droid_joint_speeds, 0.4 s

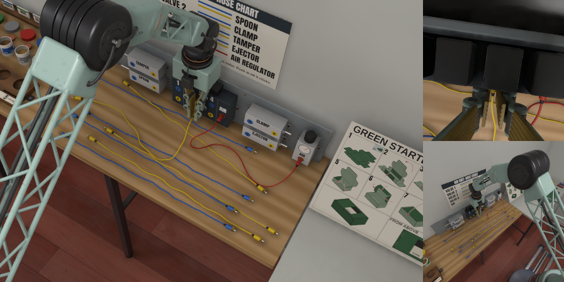R joints 6 45 87 0 48 -1, 892 -96 916, -1 0 -100, -10 -100 0, 11. Torso joints 86. Base. Camera 33 -484 2098, 54 20 -82, 42 -91 5

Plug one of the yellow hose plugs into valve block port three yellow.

[0.00, 0.03, -0.07, 0.00, 0.04, 0.00, 1.00, 0.000, 0.000, 0.000, 0.000]
